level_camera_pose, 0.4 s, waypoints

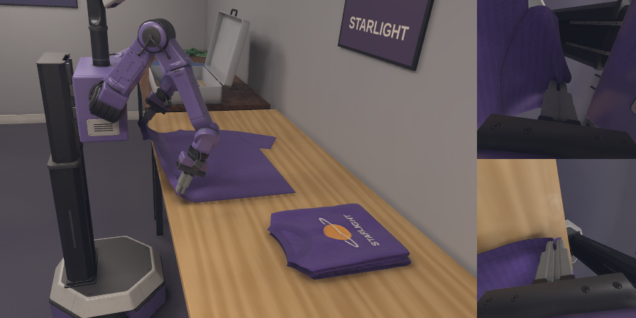R -157 642 1119, -40 91 -12, -87 -41 -25, 4. L -374 572 1574, -57 80 -18, -77 -60 -22, 4. Base. Camera 1494, 3 42 91, 100 -6 0
R461661530460591488413459475004 L406643643443580482423440478004 B500500500

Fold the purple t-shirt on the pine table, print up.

R467658531450586486418448477004 L424634649441579483424439478004
